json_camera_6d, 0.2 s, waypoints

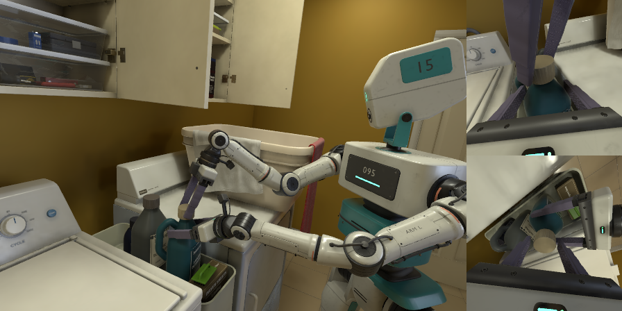R -159 180 873, -43 90 8, 35 24 -90, 72. L -169 248 892, -77 19 61, 60 -12 79, 102. Camera 510, 8 -97 -22
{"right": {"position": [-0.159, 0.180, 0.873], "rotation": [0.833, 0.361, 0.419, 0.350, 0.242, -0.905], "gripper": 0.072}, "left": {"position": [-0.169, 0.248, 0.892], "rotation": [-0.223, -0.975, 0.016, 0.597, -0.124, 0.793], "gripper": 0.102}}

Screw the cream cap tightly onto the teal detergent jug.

{"right": {"position": [-0.160, 0.181, 0.873], "rotation": [0.767, 0.325, 0.553, 0.499, 0.238, -0.833], "gripper": 0.072}, "left": {"position": [-0.169, 0.263, 0.893], "rotation": [-0.247, -0.968, 0.031, 0.597, -0.127, 0.792], "gripper": 0.093}}
